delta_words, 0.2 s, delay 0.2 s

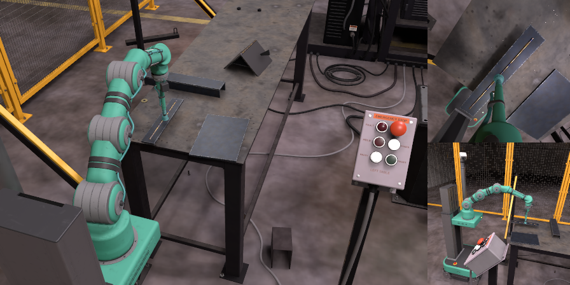R -244 1091 1560, 0 100 0, 85 0 53, 0. Camera 1145, -2 62 79, 100 3 0

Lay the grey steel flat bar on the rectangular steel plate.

R right 91 up 7 near 26 tipaway 0
